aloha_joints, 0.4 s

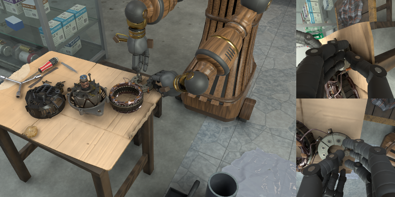R joints 9 -7 95 -7 -103 165, 495 -194 565, 0 0 -100, -97 -25 0, 8, tips 0 -11 145, 23 4 145, 0 15 147, -23 4 145. L joints 36 -14 26 45 -81 -117, 513 -112 526, -30 -79 -54, 20 50 -84, 0, tips 0 7 144, 23 -4 145, 0 -7 147, -23 -8 147. Torso joints 583. Camera 1271 288 1242, -64 -37 -68, -48 88 -2
[0.633, -0.245, 0.447, 0.787, -1.410, -2.038, 0.00, 0.000, 0.007, 0.144, 0.023, -0.004, 0.145, 0.000, -0.007, 0.147, -0.023, -0.008, 0.147, 0.152, -0.117, 1.657, -0.117, -1.804, 2.883, 0.06, 0.000, -0.011, 0.145, 0.023, 0.004, 0.145, 0.000, 0.015, 0.147, -0.023, 0.004, 0.145, 0.583]

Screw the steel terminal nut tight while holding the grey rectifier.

[0.635, -0.245, 0.440, 0.786, -1.407, -2.038, 0.00, 0.000, 0.006, 0.144, 0.023, -0.004, 0.145, 0.000, -0.004, 0.145, -0.023, -0.004, 0.146, 0.152, -0.116, 1.656, -0.117, -1.804, 2.881, 0.17, 0.000, -0.019, 0.145, 0.023, 0.014, 0.146, 0.000, 0.022, 0.147, -0.023, 0.015, 0.146, 0.582]
